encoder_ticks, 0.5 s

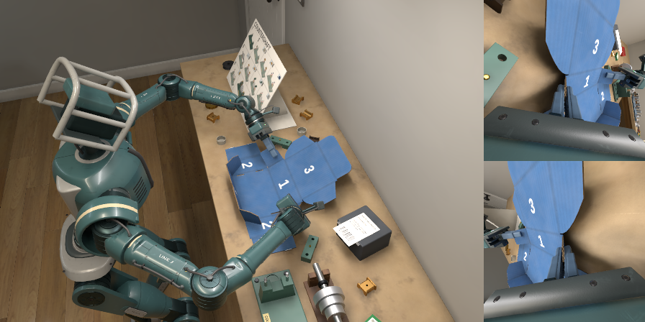R joints 81 47 -88 83 -60 44 2, 590 -132 45, 31 72 -62, 41 -69 -60, 4. L joints 81 46 -87 82 -60 44 3, 594 125 47, 31 -73 -61, -41 -68 60, 4. Torso joints 317. Base. Camera 281 -1058 1203, 11 71 -69, 97 -22 -7
2974,2583,1051,2992,1370,2549,2072,4,2970,2570,1061,2982,1364,2550,2077,4,317,0,0,2048

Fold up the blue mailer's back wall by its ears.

2961,2484,1123,2792,1421,2878,1517,0,2948,2473,1148,2781,1413,2878,1516,0,320,0,0,2048
